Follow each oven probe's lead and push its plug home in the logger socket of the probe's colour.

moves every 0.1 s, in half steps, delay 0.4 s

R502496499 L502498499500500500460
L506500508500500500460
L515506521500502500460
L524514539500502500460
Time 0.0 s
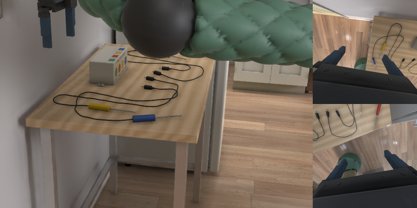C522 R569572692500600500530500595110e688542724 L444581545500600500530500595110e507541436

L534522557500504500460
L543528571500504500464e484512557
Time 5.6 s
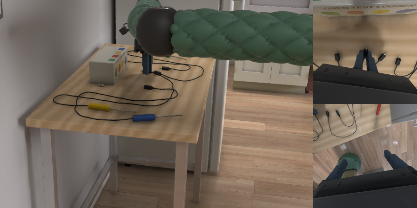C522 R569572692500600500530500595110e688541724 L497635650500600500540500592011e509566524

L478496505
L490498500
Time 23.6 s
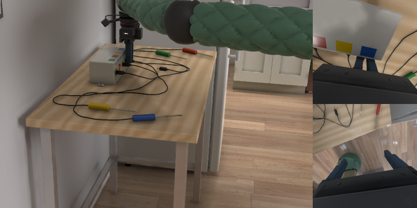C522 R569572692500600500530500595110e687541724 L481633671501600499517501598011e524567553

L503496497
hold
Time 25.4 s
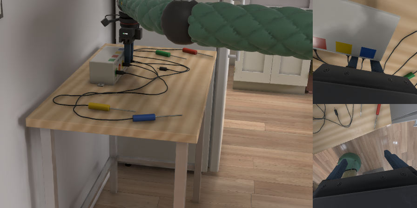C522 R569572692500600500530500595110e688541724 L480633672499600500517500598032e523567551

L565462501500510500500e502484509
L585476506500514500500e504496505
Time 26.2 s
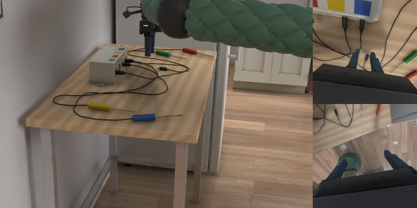C522 R569572692500600500530500595110e688542724 L501626673500600500527500596032e520562547

hold
L500496497
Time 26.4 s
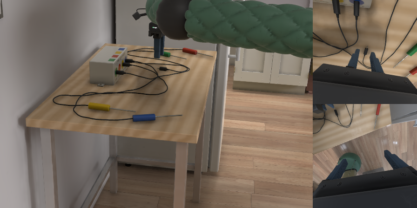C522 R569572692500600500530500595110e687542724 L510629674499600500532500595032e520564547

hold
hold
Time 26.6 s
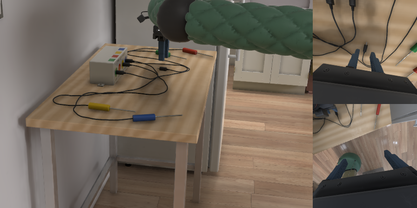C522 R569572692500600500530500595110e687542724 L512630674500600500533500594032e520565548

hold
L500512497
L502528496
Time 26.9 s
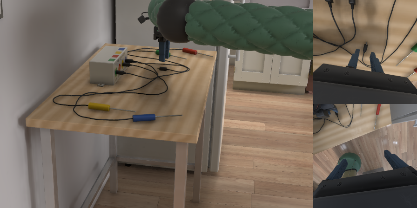C522 R569572692500600500530500595110e687542724 L512630674500600500533500594032e520565548

L502538496
L502534499
L502526499e514522517
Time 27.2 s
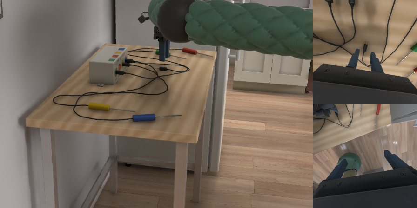C522 R569572692500600500530500595110e688542724 L512630674500600500533500594032e520565548

L502514499e513510516
L500504497e511512514
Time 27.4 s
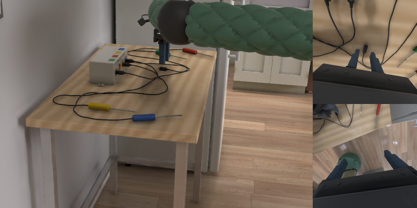C522 R569572692500600500530500595110e688542724 L512634674500600500533500594032e520567548

Le511514514
hold
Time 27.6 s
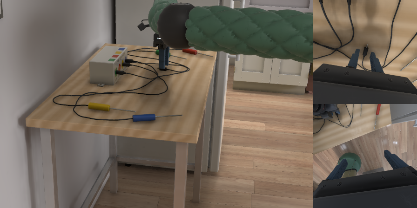C522 R569572692500600500530500595110e688542724 L512639674500600499533501594032e521570548

L503496497500500500468
L503496497
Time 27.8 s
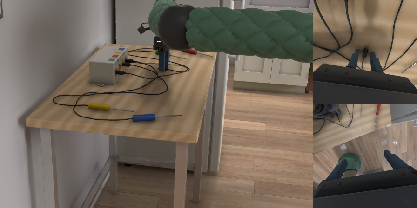C522 R569572692500600500530500595110e688541724 L512640674500600500533500594032e521570548

hold
hold
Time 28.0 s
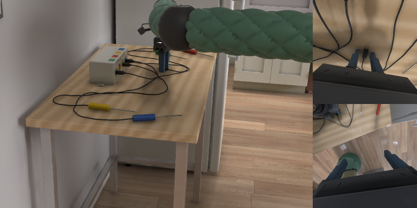C522 R569572692500600500530500595110e688541724 L512641674500600500533500594032e521570548

hold
hold
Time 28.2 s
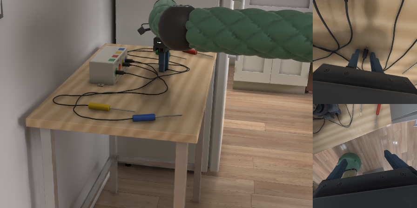C522 R569572692500600500530500595110e688541724 L512641674500600499533500594030e521570548

hold
hold
